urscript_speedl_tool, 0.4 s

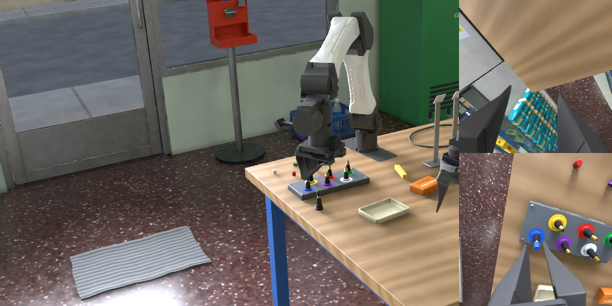R 140 639 1415, 0 100 0, 64 0 77, 25. L 384 576 1027, -44 89 -13, 81 34 -48, 75. Camera 700, -3 37 93, 100 9 0

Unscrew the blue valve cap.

speedl(in_tool([-0.008, 0.000, 0.002, 0.00, 0.00, 2.23]), a=5) # right
rq_move(170) # right
speedl(in_tool([0.000, 0.000, 0.000, 0.00, 0.00, 0.00]), a=5) # left
rq_move(0) # left
